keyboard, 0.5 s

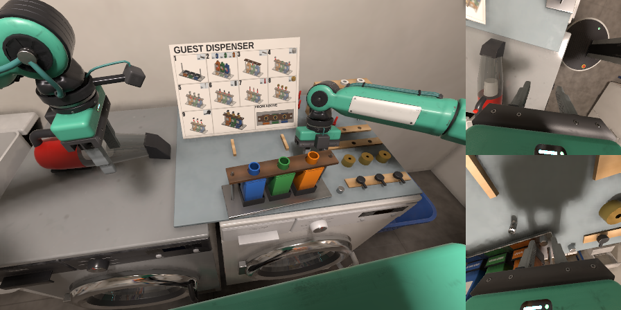R 239 521 401, 2 92 -40, 100 -1 4, 32. L -233 315 271, 0 100 0, 22 0 -97, 54. Base. Camera 567, 0 76 65, 100 0 0

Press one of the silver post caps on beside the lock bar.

R> f1 x24
